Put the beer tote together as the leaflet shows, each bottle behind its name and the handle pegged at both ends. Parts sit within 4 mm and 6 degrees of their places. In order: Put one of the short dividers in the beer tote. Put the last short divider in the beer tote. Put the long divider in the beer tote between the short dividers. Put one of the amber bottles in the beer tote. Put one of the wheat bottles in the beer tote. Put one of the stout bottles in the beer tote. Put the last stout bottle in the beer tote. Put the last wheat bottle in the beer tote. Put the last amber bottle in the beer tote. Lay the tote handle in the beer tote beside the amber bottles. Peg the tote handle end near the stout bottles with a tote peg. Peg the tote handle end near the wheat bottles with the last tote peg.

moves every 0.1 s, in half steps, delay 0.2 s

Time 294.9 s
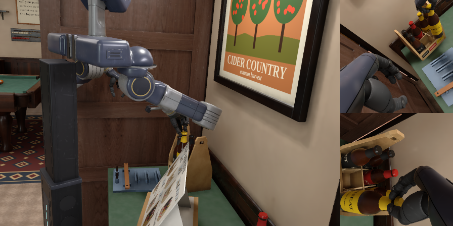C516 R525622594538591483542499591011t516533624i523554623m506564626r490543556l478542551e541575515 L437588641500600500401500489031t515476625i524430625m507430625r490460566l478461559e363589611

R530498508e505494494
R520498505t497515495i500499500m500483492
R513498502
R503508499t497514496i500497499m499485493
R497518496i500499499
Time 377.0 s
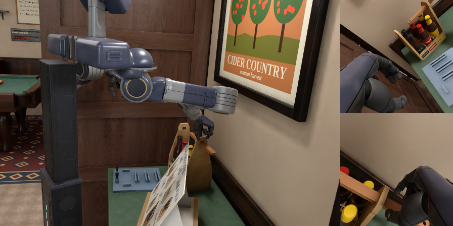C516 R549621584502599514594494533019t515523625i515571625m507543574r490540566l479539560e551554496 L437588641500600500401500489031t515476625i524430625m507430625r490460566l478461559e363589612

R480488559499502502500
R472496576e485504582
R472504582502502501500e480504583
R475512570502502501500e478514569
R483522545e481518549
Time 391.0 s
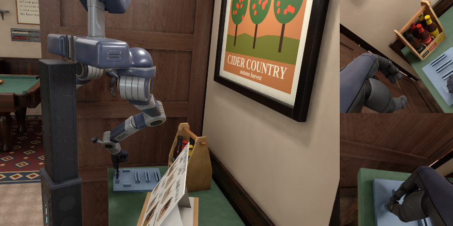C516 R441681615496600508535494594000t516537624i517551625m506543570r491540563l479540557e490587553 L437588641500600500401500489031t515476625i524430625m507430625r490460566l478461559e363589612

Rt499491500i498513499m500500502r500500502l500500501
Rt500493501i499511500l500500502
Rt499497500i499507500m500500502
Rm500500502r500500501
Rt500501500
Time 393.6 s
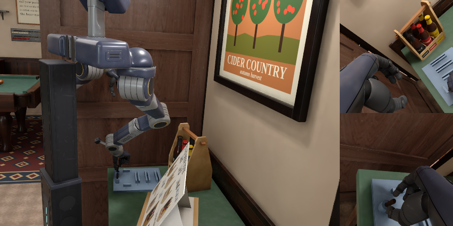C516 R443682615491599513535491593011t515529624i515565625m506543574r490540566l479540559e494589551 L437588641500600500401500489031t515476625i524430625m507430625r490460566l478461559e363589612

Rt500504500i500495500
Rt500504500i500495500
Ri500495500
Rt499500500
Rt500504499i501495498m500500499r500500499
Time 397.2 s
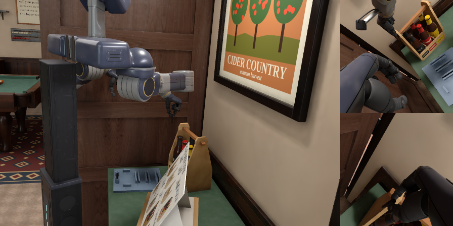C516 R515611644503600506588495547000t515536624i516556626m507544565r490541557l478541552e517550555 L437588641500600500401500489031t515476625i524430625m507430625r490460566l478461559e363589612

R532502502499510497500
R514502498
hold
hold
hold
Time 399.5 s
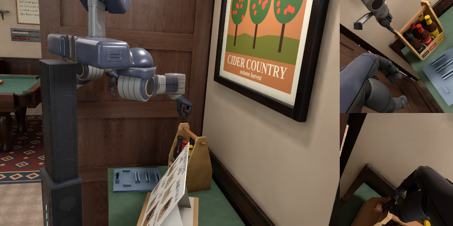C516 R529617646504600500594497533000t515536624i516556626m507544565r490541557l478541552e509555559 L437588641500600500401500489031t515476625i524430625m507430625r490460566l478461559e363589612

hold
R498498495
R498498495
hold
hold
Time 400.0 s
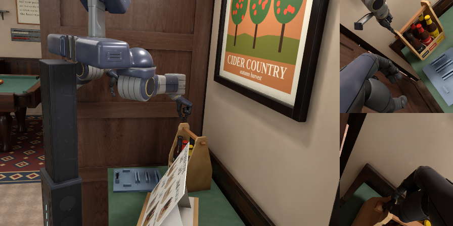C516 R529617646504600500594497533000t515536624i516556626m507544565r490541557l478541552e510555559 L437588641500600500401500489031t515476625i524430625m507430625r490460566l478461559e363589612

R500508496
R500518496
R498522495
R500518496
R500510496
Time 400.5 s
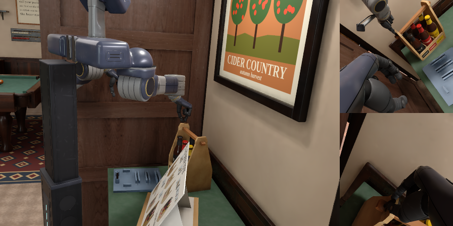C516 R529619646504600500594497533000t515536624i516556626m507544565r490541557l478541552e509556559 L437588641500600500401500489031t515476625i524430625m507430625r490460566l478461559e363589612

hold
hold
R500500496
hold
Rt501506498i501495498m500501500r500501500
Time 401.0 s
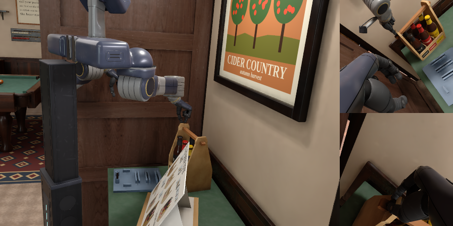C516 R529622646504600500594496533000t515536624i516556626m507544565r490541557l478541552e509557559 L437588641500600500401500489031t515476625i524430625m507430625r490460566l478461559e363589612

Rt500502499i500498499m500501500
Rt500499500i500501500m500499500r500499500
Rt500498500i500502500m500499500r500499500
Rt500497500i500503500
Rt500496500i499504500
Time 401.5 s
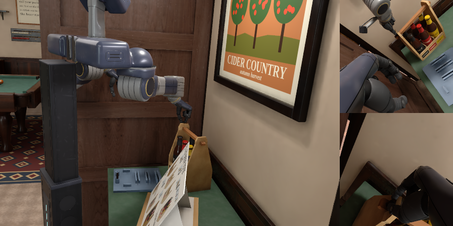C516 R529622646504600500594497533001t515535624i516557626m507544565r490541557l478541552e509558559 L437588641500600500401500489031t515476625i524430625m507430625r490460566l478461559e363589612

Ri499505500m500500504r500500502l500500502
Rm500500505r500501504l500499503
Ri500502500m500500503r500499506
Rm500500502r500500504l501498504
Rm500500502r500500503
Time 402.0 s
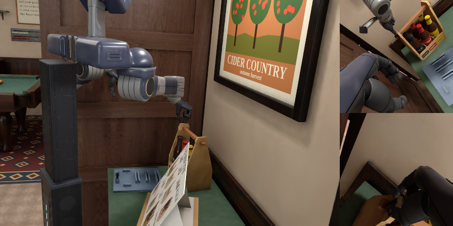C516 R529622646504600500594497533008t515531624i515563626m507543569r490541560l478541554e509558559 L437588641500600500401500489031t515476625i524430625m507430625r490460566l478461559e363589612

Rr500500502l501499503
Rm499500502r500500502
R497494496t500498500i500502500m499500502l500500502
R497472496m500500502r500499501e502480501
R495450496m500500502
R488452488502498501500
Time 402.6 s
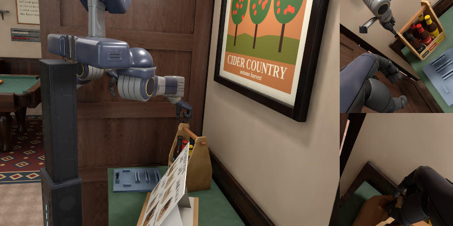C516 R529622646504600500594497533008t515530624i516563626m506543572r490541565l479539558e509557559 L437588641500600500401500489031t515476625i524430625m507430625r490460566l478461559e363589612

R472470475501496503500
R447488457502494501500
R426504442502490501500e541496475
R417520438502488501500e529502481
R414530439502488501500e519510485
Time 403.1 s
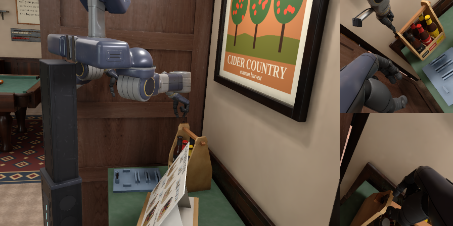C516 R522613642503600501593497536011t515529624i516565626m506543574r490540566l479539559e516552555 L437588641500600500401500489031t515476625i524430625m507430625r490460566l478461559e363589612

R415542441502488501500e505522494
R420554446502488501500e500530496
R424560450501488503500e494532499
R425566453501488503500e484536506
R427568454502488501500e479538507
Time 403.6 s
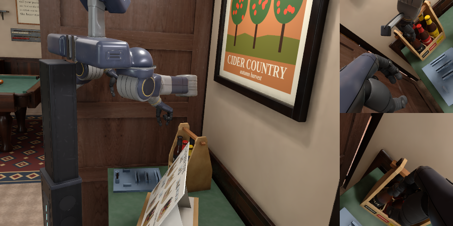C516 R499623626503600504589496546011t515529624i516565626m506543574r490540566l479539559e521555551 L437588641500600500401500489031t515476625i524430625m507430625r490460566l478461559e363589611

R427566454502488501500e474540508
R425562453502488501500e470542508
R424560450502488501500e467540509
R422560449502488501500e463538509
R422558449504488502500e458540509
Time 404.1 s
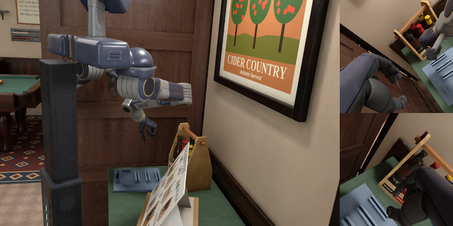C516 R479641614501600506583496556011t515529624i516565626m506543574r490540566l479539559e516566553 L437588641500600500401500489031t515476625i524430625m507430625r490460566l478461559e363589612

R421556448504488502500e454540507
R421556448502488501500e448540506
R424560450502488501500e445540504
R430562455502488501500e445542500
R449556467502492501500e453536495
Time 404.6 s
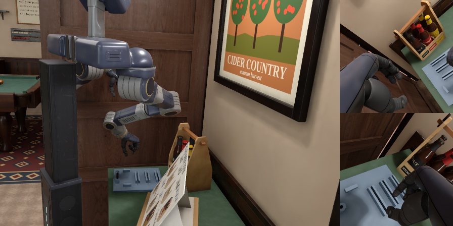C516 R457657601500600508576495565011t515529624i516565626m506543574r490540566l479539559e504577555 L437588641500600500401500489031t515476625i524430625m507430625r490460566l478461559e363589612

R471548482502496501500e468526493
R488528492
hold
hold
R499498497
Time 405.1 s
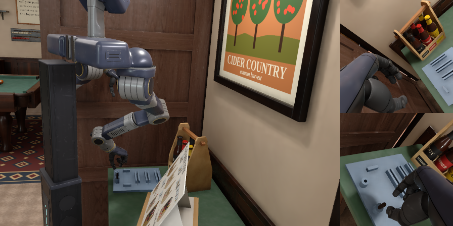C516 R445671594499600510571494570011t515529624i516565626m506543574r490540566l479539559e493585554 L437588641500600500401500489031t515476625i524430625m507430625r490460566l478461559e363589612

hold
hold
hold
R498500499
hold
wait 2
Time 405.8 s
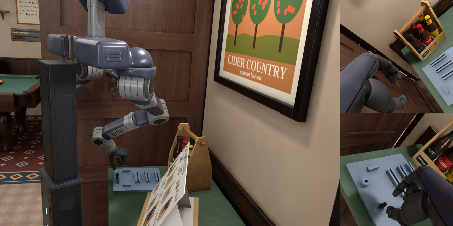C516 R445671594498600510572494570011t515529624i516565626m506543574r490540566l479539559e493585554 L437588641500600500401500489031t515476625i524430625m507430625r490460566l478461559e363589612

R499512497501498498500
R499526497
R498532499
R500530500
R500528500
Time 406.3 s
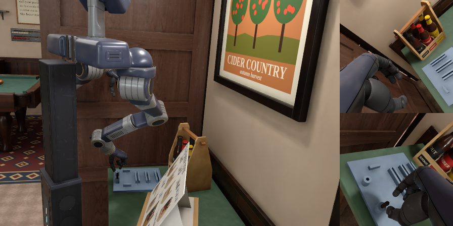C516 R445675594499600510571494570011t515529624i516565626m506543574r490540566l479539559e491587553 L437588641500600500401500489031t515476625i524430625m507430625r490460566l478461559e363589612

R500524500e486506498
R500512500
hold
hold
hold
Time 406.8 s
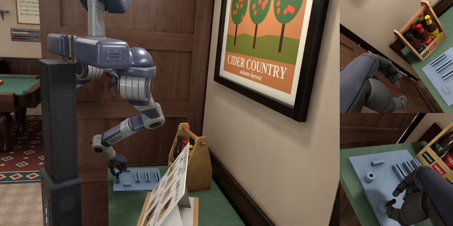C516 R445681595499600510571494570011t515529624i516565626m506543574r490540566l479539559e488589552 L437588641500600500401500489031t515476625i524430625m507430625r490460566l478461559e363589612

Rt500505500i500495500
hold
Rt500505500i500494500
Rt500505500i501494500
Rt500504500i501494500
Rt500504500i501494500
Rt500502499i500496499
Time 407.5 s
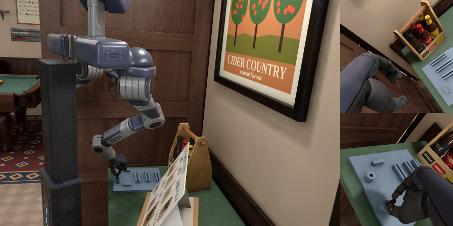C516 R445681595499600510571494570002t515534624i516559626m506543574r490540566l479539559e488589552 L437588641500600500401500489031t515476625i524430625m507430625r490460566l478461559e363589612

Rt501507498i501493497m500500498r500501498l500501498
Rt501508497i501493496m500500497r500500497l501500497
Rt501510497i501492497m500500497r500500497l501500497
Rm500500497r500500497l501501498
Rt500508498i501491498m500500497r500500497l500500498
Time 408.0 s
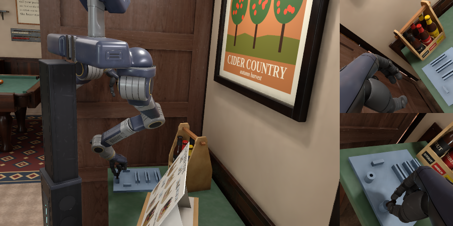C516 R445681595499600510571494570000t515536624i516556625m506543572r490540564l479539558e488589552 L437588641500600500401500489031t515476625i524430625m507430625r490460566l478461559e363589612

Rt501508498m500500497r500500497l500500498
R500496496
R499474497m500500497r500501498l500501498
R501446498
R510424503502498501500e536464517
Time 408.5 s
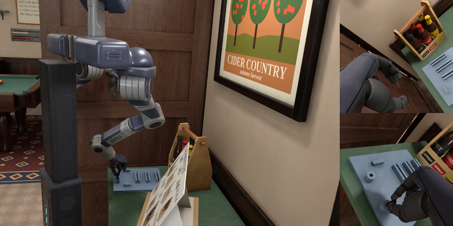C516 R445681595499600510571494570000t515536624i516556626m506543568r490540560l479539554e488589552 L437588641500600500401500489031t515476625i524430625m507430625r490460566l478461559e363589612

R522414506m500501498r499501499l500501499e545454517
R540412515501496498500e557448510
R554412522501496498500e565444503
R560414527500496500500e568442497
R559416529502496501500e566442492
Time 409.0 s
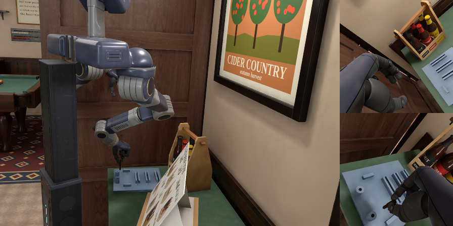C516 R450661597499599511569493572000t515536624i516556626m506544565r490541558l478541552e500579555 L437588641500600500401500489031t515476625i524430625m507430625r490460566l478461559e363589612

R557414530502496501500e559442488
R551412531500496500500e553442486
R550410531500496500500e547438485
R551410527500496500500e545440480
R559412520502496501500e548444470
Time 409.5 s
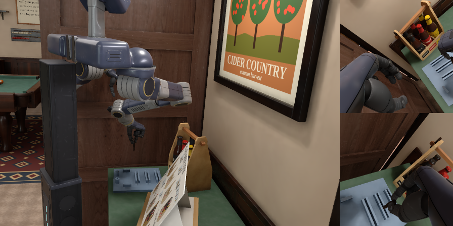C516 R466637606498599511567493574000t515536624i516556626m506545564r490542558l478541552e517563553 L437588641500600500401500489031t515476625i524430625m507430625r490460566l478461559e363589612

R568418511502496501500e553444459
R581432497503494499500
R590446483503492499500
R595462473502492501500e565468411
R599474465502492501500e557468405
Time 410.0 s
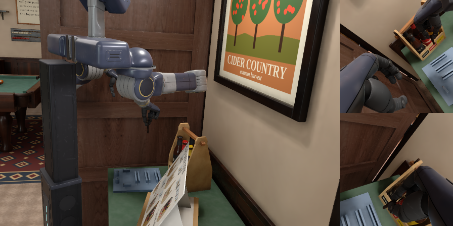C516 R483615611497599512563492577000t515536624i516556626m506545564r490542558l478541552e532548542 L437588641500600500401500489031t515476625i524430625m507430625r490460566l478461559e363589612

R599482461502492501500e553476395
R600486459502492501500e544482390
R600490457502492501500e533482389
R600492455502492501500e521482392
R600494455502492501500e511480399
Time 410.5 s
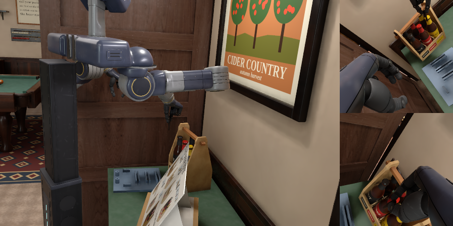C516 R511608602495599513557492582000t515536624i516556626m506545564r490542558l478541552e547540515 L437588641500600500401500489031t515476625i524430625m507430625r490460566l478461559e363589611

R599492457503492499500e503474406
R599494457503492499500e497474419
R594500457502492501500e493476432
R575506465502494501500e493484454
R552510476502496501500
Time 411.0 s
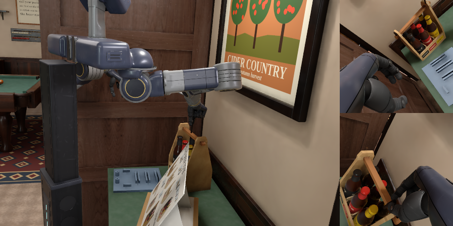C516 R538606591494599515551490586000t515536624i516556626m506545564r490542558l478541552e550534488 L437588641500600500401500489031t515476625i524430625m507430625r490460566l478461559e363589612

R526508488
hold
R498498499501500498500
R496498498
hold
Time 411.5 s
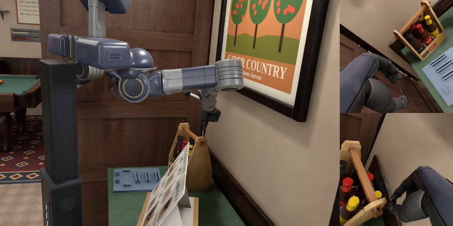C516 R551608585493599516548490587000t515536624i516556626m506545564r490542558l478541552e549532481 L437588641500600500401500489031t515476625i524430625m507430625r490460566l478461559e363589612

hold
R499514502498500504500
R499528506497500507500
R498528508497500507500
R499524506497502505500t502508498r500501499
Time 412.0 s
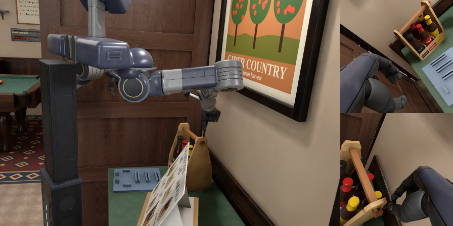C516 R551608585493599516548489587000t515536624i516556626m506545564r490542558l478541552e549533481 L437588641500600500401500489031t515476625i524430625m507430625r490460566l478461559e363589612

R499520502e503508512
R499516497500500500500
R497512496
R497512496t502506498i501494498m500500501
R499508497i501495498m500500502r500500501l500499501
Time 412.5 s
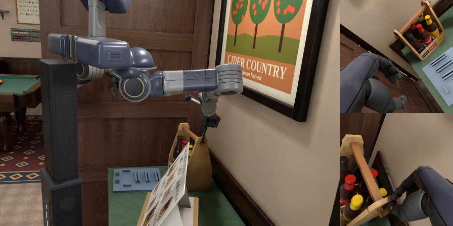C516 R551616587488598513549494587000t515536625i516555626m506545564r490542557l478541552e550536485 L437588641500600500401500489031t515476625i524430625m507430625r490460566l478461559e363589611

Rt501506498m500499503r500499502l501499502
hold
Rt500505499r500499502
hold
R499504497
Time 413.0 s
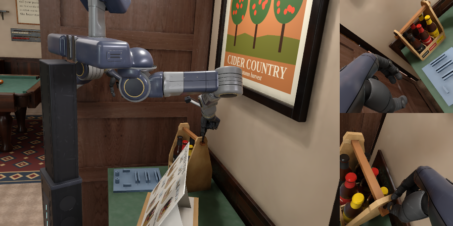C516 R550618587488598513548494587000t516536624i516556626m506544567r490541559l479540554e550538485 L437588641500600500401500489031t515476625i524430625m507430625r490460566l478461559e363589611

R499512497
R498514499
R498512499
R499506497
hold
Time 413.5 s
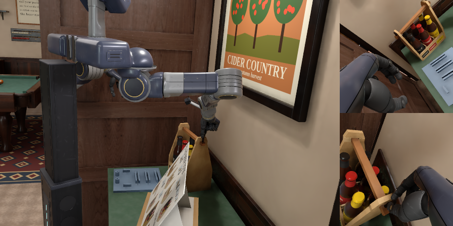C516 R550620587488598513548494587000t516536625i516556626m506544567r490541560l479540554e551540485 L437588641500600500401500489031t515476625i524430625m507430625r490460566l478461559e363589611

hold
hold
Rt500503499i500497499
Rt501500500i500499500
Rt500498500i500502500
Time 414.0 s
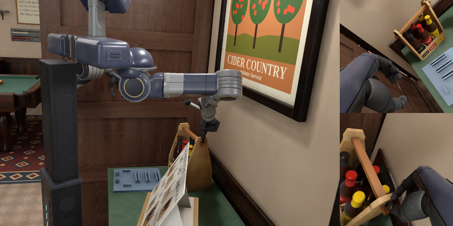C516 R550621587488598513548494587000t516536625i516556626m506544567r490541560l479540554e551541485 L437588641500600500401500489031t515476625i524430625m507430625r490460566l478461559e363589611

Rt500497500i500503500
Rt500496500i500505500
Rt499496500i499506500m500500502r500500501l500500501
Rt499498500m500499503r500499503l500500502
Ri499504500m500499504l500500503
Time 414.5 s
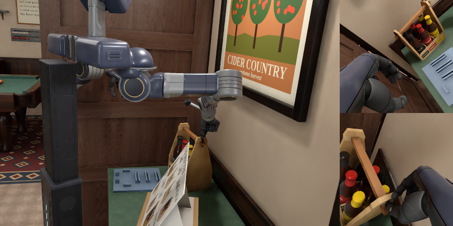C516 R550621587488598513548494587004t516532625i516558626m506544567r490541560l479540554e551541485 L437588641500600500401500489031t515476625i524430625m507430625r490460566l478461559e363589611

Rm500499503r500499503
Ri500501500m500500502r500500502l500500502
Rm500501502r500500502
Ri500499500r500500502l500500501
Rm500501502
Rl500499501
hold
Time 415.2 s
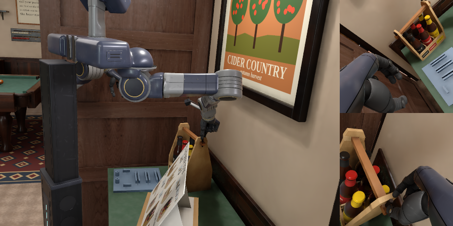C516 R550621587488598513548494587008t515530625i516563626m506544574r490540566l478540558e551541485 L437588641500600500401500489031t515476625i524430625m507430625r490460566l478461559e363589611

R500488496t500493500i500508500
R503466493t500486500i500515500
R500452491e495458493
R494454488
R477462487
R453470482
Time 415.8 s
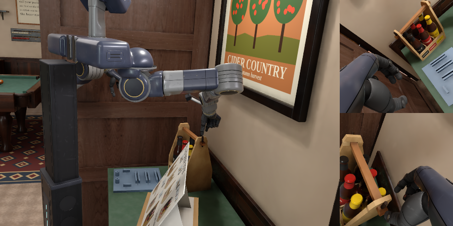C516 R551614586488598513548494587027t515518625i515576626m506544574r490540566l478539559e550536484 L437588641500600500401500489031t515476625i524430625m507430625r490460566l478461559e363589611

R433472479e494480490
R423468476
R429470477
R442476481
R464484487
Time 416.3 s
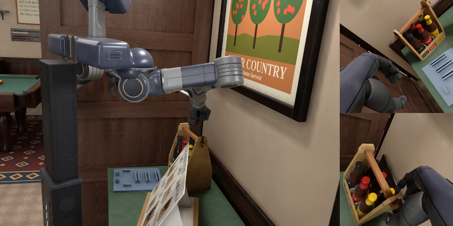C516 R536605581488598514549494587030t515516625i515577626m506544574r490540566l478539559e548529480 L437588641500600500401500489031t515476625i524430625m507430625r490460566l478461559e363589612

R486494493
hold
hold
hold
hold
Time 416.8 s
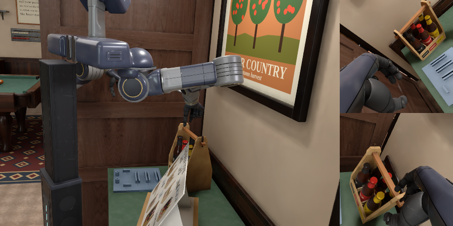C516 R529602579488598513549494587030t515516625i515577626m506544574r490540566l478539559e548529479 L437588641500600500401500489031t515476625i524430625m507430625r490460566l478461559e363589612

hold
hold
hold
hold
hold
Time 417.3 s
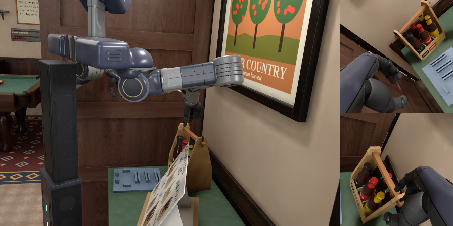C516 R529602579488598513548494587030t515516625i515577626m506544574r490540566l478539559e548529479 L437588641500600500401500489031t515476625i524430625m507430625r490460566l478461559e363589612

hold
hold
hold
hold
hold
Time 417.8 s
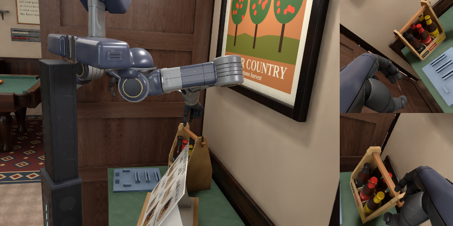C516 R529602579488598513548494587030t515516625i515577626m506544574r490540566l478539559e548529479 L437588641500600500401500489031t515476625i524430625m507430625r490460566l478461559e363589612

done
